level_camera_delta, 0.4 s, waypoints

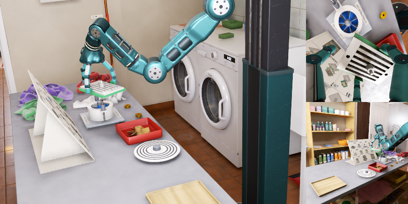R -269 497 1596, 1 100 -1, 71 -1 -70, 127, tips 0 -68 154, 64 37 152, -63 36 152. Base. Camera 1514, -2 35 94, 100 7 0

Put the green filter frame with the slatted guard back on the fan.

R478533637501549501485t500500500i488493502m512493502 B500500500
